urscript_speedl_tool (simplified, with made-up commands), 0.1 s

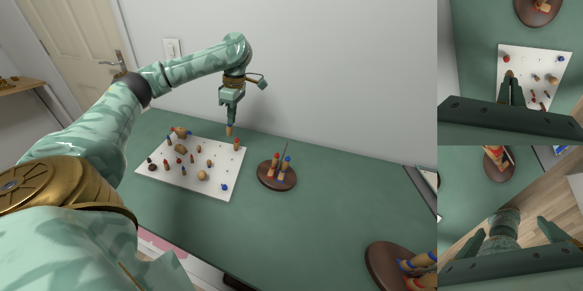R 285 180 -45, 0 100 0, 67 0 -74, 110. L 45 285 479, 0 100 -1, -45 -1 -89, 5. Base. Head 48 40. Camera 443, 0 64 76, 100 0 0

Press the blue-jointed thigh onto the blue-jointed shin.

right: speedl(in_tool([0.000, 0.000, 0.000, 0.00, 0.00, 0.00]), a=5)
right: rq_move(0)
left: speedl(in_tool([0.241, 0.040, -0.117, 0.00, 0.00, 0.00]), a=5)
left: rq_move(255)
set_base([0.000, 0.000, 0.00])
set_head([0.00, 0.00])
